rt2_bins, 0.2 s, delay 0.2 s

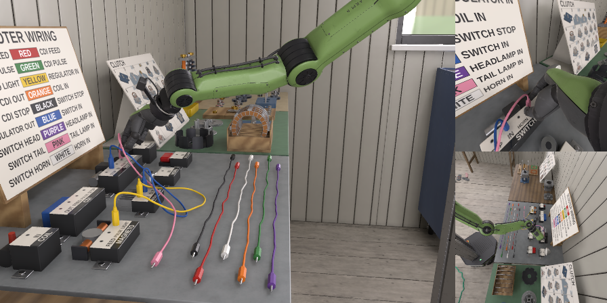R 521 -672 72, 54 -15 -83, -30 -95 -2, 8, tips 14 31 124, 16 63 126, 7 45 64, -10 41 58. Base. Camera 981 259 358, -62 -73 -28, -76 65 0

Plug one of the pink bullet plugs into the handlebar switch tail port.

0 128 128 128 128 128 128 236 128 128 128 128 128 128 128 127 130 128 128 129 128 128 128
